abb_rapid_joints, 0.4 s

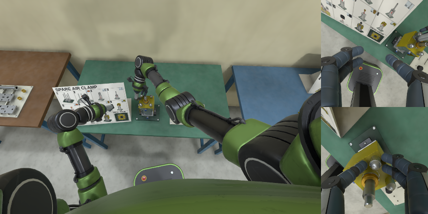R joints -19 38 46 35 -104 62, 596 16 189, 0 0 -100, 76 -65 0, 25, tips 0 -22 145, 12 21 147, -12 20 147. L joints 12 -14 136 45 -92 102, 442 203 341, 40 -2 -92, 29 -95 14, 39, tips 0 29 146, 12 -27 146, -12 -28 146. Torso joints 816. Base. Camera 96 -11 1001, 44 -8 -89, -19 -98 0
T_ROB_R: MoveAbsJ [-18.6,38.4,45.6,34.5,-104.5,61.5], vmax, fine, tool0;
T_ROB_R: g_MoveTo 25.0;
T_ROB_R: Set_thumb [0.0,-21.6,145.4];
T_ROB_R: Set_index [11.5,20.6,146.9];
T_ROB_R: Set_middle [-11.5,20.4,146.9];
T_ROB_L: MoveAbsJ [11.9,-14.1,136.5,45.3,-91.5,102.5], vmax, fine, tool0;
T_ROB_L: g_MoveTo 39.3;
T_ROB_L: Set_thumb [0.0,28.8,145.7];
T_ROB_L: Set_index [11.5,-27.4,146.3];
T_ROB_L: Set_middle [-11.5,-27.9,146.5];
Set_torso [816.0];
Set_base [0.0,0.0,0.0];

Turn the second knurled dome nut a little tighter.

T_ROB_R: MoveAbsJ [-18.6,38.4,45.1,34.5,-104.0,61.2], vmax, fine, tool0;
T_ROB_R: g_MoveTo 16.1;
T_ROB_R: Set_thumb [0.0,-17.1,145.4];
T_ROB_R: Set_index [11.5,15.1,146.9];
T_ROB_R: Set_middle [-11.5,14.9,146.9];
T_ROB_L: g_MoveTo 39.9;
T_ROB_L: Set_thumb [0.0,28.9,145.7];
T_ROB_L: Set_index [11.5,-27.3,146.2];
T_ROB_L: Set_middle [-11.5,-28.6,146.7];
Set_base [0.0,-0.1,0.0];
